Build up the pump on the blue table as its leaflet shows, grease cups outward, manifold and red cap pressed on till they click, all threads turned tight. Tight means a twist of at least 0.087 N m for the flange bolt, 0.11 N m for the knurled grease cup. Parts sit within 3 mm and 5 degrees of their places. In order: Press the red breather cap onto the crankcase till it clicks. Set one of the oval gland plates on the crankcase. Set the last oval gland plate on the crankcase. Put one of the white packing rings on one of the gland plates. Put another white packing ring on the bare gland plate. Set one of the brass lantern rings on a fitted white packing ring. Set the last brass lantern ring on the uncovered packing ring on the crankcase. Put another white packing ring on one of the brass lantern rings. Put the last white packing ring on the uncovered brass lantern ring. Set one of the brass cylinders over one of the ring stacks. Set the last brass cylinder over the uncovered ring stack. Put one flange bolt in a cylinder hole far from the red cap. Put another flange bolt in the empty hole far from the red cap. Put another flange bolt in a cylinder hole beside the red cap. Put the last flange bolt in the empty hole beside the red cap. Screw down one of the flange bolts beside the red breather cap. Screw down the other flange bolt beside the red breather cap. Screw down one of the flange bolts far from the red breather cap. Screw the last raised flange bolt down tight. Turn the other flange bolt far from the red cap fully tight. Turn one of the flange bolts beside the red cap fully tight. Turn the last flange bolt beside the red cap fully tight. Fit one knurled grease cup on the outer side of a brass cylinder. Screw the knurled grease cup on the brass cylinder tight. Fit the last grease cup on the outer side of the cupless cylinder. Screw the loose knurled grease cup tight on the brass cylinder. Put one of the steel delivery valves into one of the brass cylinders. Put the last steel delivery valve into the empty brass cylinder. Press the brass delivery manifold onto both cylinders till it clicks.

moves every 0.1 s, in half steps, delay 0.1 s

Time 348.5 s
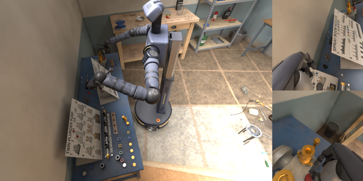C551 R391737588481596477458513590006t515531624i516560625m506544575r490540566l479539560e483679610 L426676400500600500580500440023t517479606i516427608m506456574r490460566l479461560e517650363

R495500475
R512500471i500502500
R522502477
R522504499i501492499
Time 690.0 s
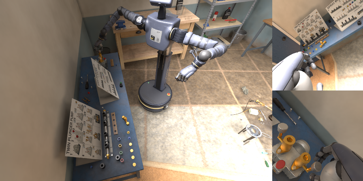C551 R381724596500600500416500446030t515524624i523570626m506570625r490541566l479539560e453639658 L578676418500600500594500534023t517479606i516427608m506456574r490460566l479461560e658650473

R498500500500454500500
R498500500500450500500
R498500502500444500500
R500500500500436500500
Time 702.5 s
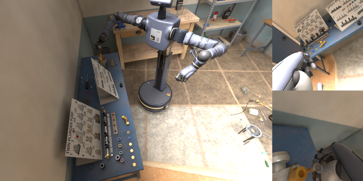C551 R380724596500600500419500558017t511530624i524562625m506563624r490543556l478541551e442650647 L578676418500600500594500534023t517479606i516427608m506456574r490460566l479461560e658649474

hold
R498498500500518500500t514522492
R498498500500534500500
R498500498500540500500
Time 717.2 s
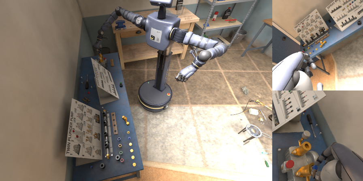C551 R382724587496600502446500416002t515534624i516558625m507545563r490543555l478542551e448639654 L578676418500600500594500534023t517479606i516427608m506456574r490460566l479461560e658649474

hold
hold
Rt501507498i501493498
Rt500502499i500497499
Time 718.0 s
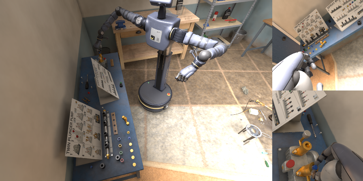C551 R383724587496600502446500416006t515532624i516561626m507545563r490543555l478542551e448639654 L578676418500600500594500534023t517479606i516427608m506456574r490460566l479461560e658649474

hold
Ri499503500m500498503r500498504l500499503
Ri500502500m500499503r500499503
Rt500499501m500499507r500498507l501498506
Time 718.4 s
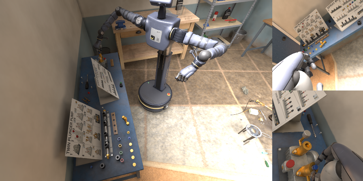C551 R383724587496600502446500416010t515530624i515565626m507544565r490542558l478541553e448639654 L578676418500600500594500534023t517479606i516427608m506456574r490460566l479461560e658649474

R500496500r500499504
R500484500l500500503
R500472500m500500502r500500502l500500502
R500470500m500500502r500500502l500500502
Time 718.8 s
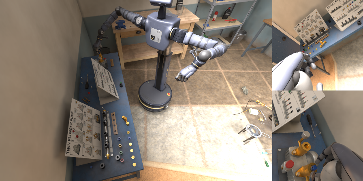C551 R382721587496600502446499416011t514529625i515565626m507544570r490541563l478540557e449637654 L578676418500600500594500534023t517479606i516427608m506456574r490460566l479461560e658649474

R500476502r500500502
R500486500m499500502r500500502
Rm499500502l500500501
R500500500m500500502
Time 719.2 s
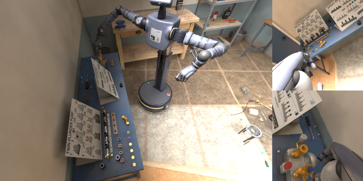C551 R382718587496600502446500416011t514529625i515565626m506543573r490541565l478539559e450636655 L578676418500600500594500534023t517479606i516427608m506456574r490460566l479461560e658649474

Rm500500502
hold
Lt500502504i499496505
Lt501510513i498487514
Lt500521517i499475516
Lt500528512i500474509
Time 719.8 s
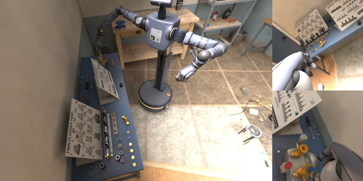C551 R383718587496600502446500416011t514529625i515565626m506543574r490541565l478539560e450636655 L578676418500600500594500534034t517485615i515417619m506456574r490460566l479461560e658649474

Lt500522505
Lt498512499i501493499
Lt498504499
hold
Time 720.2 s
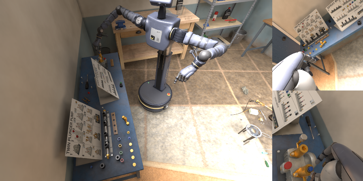C551 R383718587496600502446500416011t514529625i515565626m506543574r490541565l478539560e450636655 L578676418500600500594500534070t516511624i515394624m506456574r490460566l479461560e658649474

R500498500 L498500500t499493501i500504501
R503484495500502500500 L487500497t500484501i500512502
R507466486498504500500 L476500491502498500500t500486501
R523452465498510500500 L465500487502496502500t500489500i500514501
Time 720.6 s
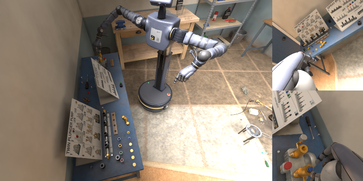C551 R383715586496600502445499416011t514529625i515565626m506543574r490541565l478539560e450635655 L576676417500600500594500534056t515501625i515403625m506456574r490460566l479461560e657648472

R541446442500516498500 L458500484502496502500t500488500i500511500
R554442427500520498500 L449502482504496501500t500487500i500511500
R559440418500522498500 L443502479504496501500t500488500i500510500
R562440414497524496500 L441500480505496503500t500490500i500511500
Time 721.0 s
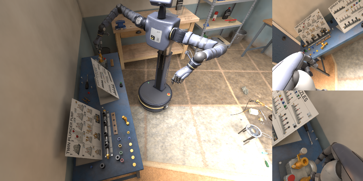C551 R392704574497600501436499423011t514529625i515565626m506543574r490541565l478539560e451632655 L566676414499600503593500537035t515486625i516417626m506456574r490460566l479461560e651645464

R562442414497526496500 L441498482503496504500t500491500i500511500
R559446418498524498500 L446500485502496502500t500492500i500512500
R554448426500522498500 L450500486502496502500t500499499i500504499
R548454435500520498500 L458500484502496502500t500494498i500509498m500500498r500500498l500500498
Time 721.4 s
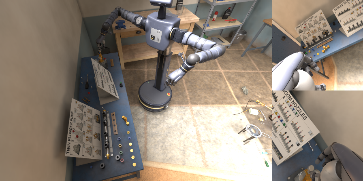C551 R405692556498600500423499436011t514529625i515565626m506543574r490541565l478539560e443644649 L554676410498600506592500540017t515476625i516430626m506456574r490460566l479461560e643642457

R541460442500518498500 L465500487502496502500t500501500i500502500m500500501r499500500l500499500
R535468452500514498500 L471500490t500496500i500505500m500501500r500500499l500500499
R531474461500510498500e471542437 L476498493500498502500t500494499i500507499m500500497r500500497l500500498
R523482473500506500500 L480498494t500500501i500501500m500500501r500500501l500500501
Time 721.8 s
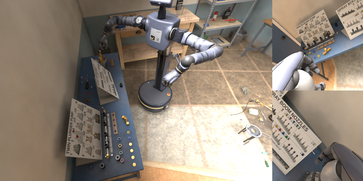C551 R413683544500600499416499446011t514529625i515565626m506543574r490541565l478539560e435658635 L547676408497600508591500542013t515474624i516435625m506457574r490460565l479461559e637641453

R515486483500504500500 L485500495500498500500t500501501i500497501l500500501
R509494492 L491500498t500502501m500500502r500500502
R502498498 Li499498500m500500501
hold
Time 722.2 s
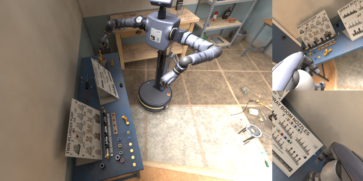C551 R416681541500600499415499448011t514529625i515565626m506543574r490541565l478539560e433660630 L544676407496600508591500543013t515473625i516434626m507457574r490460566l478461559e635641452

hold
hold
hold
B502500503
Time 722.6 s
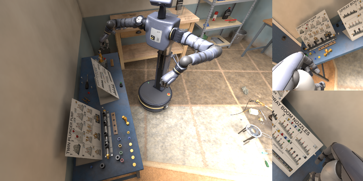C551 R416681541500600499415499448011t514529625i515565626m506543574r490541565l478539560e433660630 L544676407496600508591500542012t515473624i515434625m507457575r490460566l478461559e635641452

B509500510
B518500520
R499502494 B528501533
R498504490 L498504492 B537502545
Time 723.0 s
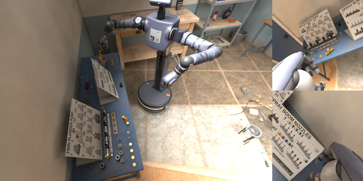C551 R413681530500600499417499444011t514529625i515565626m506543574r490541565l478539560e426660619 L547675402496600507588500547012t515473624i515434625m507457575r490460566l478461559e637641451

B546502553
R500500492 B553503559
L502502498 B559504567
B564505573
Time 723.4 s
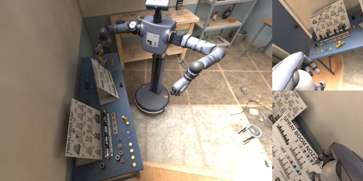C551 R410681487500600499428499431011t514529625i515565626m506543574r490541565l478539560e407661577 L564676384495600506579500561012t515473624i515434625m507457575r490460566l478461559e643641448

B568505574
B570505576
B570506577
B570506576
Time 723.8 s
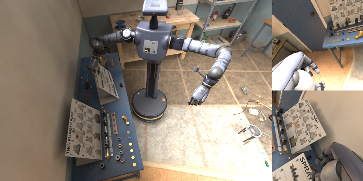C551 R415681431500600499445500416011t514529625i515565626m506543574r490541565l478539560e393661519 L589676365494600505563500577012t515473624i515434625m507457575r490460566l478461559e652641446

R504498501 B568505572
B564505567
B558504563
R501498504 B552504555
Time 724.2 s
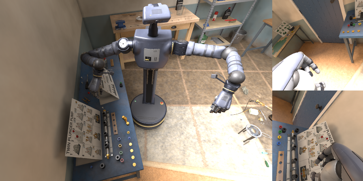C551 R433681381500600500464500407011t514529625i515565626m506543574r490541565l478539560e392661462 L616676353493600504546500589012t515473624i515434625m507457575r490460566l478461559e660641446

B545503547
R499498506 B537502539
L499498504 B528502528
R497498507 L496496503 B519501518
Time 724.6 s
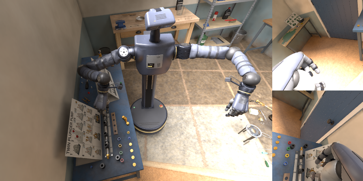C551 R447681353500600500476500403011t514529625i515565626m506543574r490541565l478539560e396661430 L632677349492600503535500594012t515473624i515434625m507457575r490460566l478461559e665641446

B509501508
R495498507 L495496503 B503501498
B502501491
B504501482
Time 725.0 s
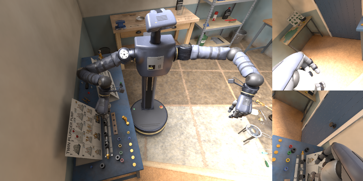C551 R447681352500600499476499403011t514529625i515565626m506543574r490541565l478539560e396661428 L632676346492600503535500594012t515473624i515434625m507457575r490460566l478461559e665641442

B506501472
R499502496500502500500 B509501462
L497502496 B511501452
R496500501 B513500444
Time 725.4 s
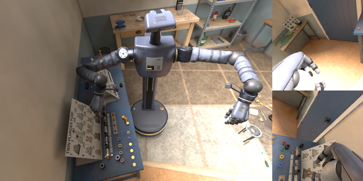C551 R435681357500600499465499406011t514529625i515565626m506543574r490541565l478539560e392660438 L619676332492600504544500590012t515473624i515434625m507457575r490460566l478461559e661641425

L496498501 B515500436
R496500501 L496498501 B516500429
R498500500 B517500423
L498500498 B519499417
